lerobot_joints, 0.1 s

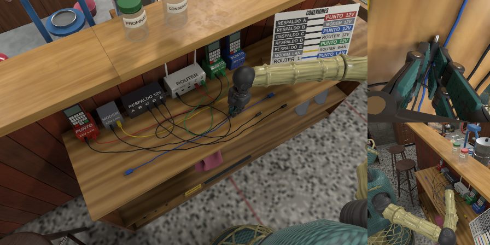R joints 96 64 78 119 -90 -84 144, 632 -309 21, -1 0 -100, -100 0 1, 11. Torso joints 523. Base. Camera 293 189 958, 40 -26 -88, -59 -81 -3
{"j1.pos": 96.4, "j2.pos": 64.2, "j3.pos": 77.8, "j4.pos": 118.8, "j5.pos": -90.3, "j6.pos": -83.6, "j7.pos": 144.3, "grip.pos": 9, "t1.pos": 522.6, "forward.pos": 0.0, "left.pos": 0.0, "turn_left.pos": 0.0}

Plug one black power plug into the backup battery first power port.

{"j1.pos": 97.5, "j2.pos": 63.9, "j3.pos": 77.9, "j4.pos": 118.9, "j5.pos": -89.4, "j6.pos": -84.3, "j7.pos": 144.0, "grip.pos": 0, "t1.pos": 522.5, "forward.pos": 0.0, "left.pos": 0.0, "turn_left.pos": 0.0}
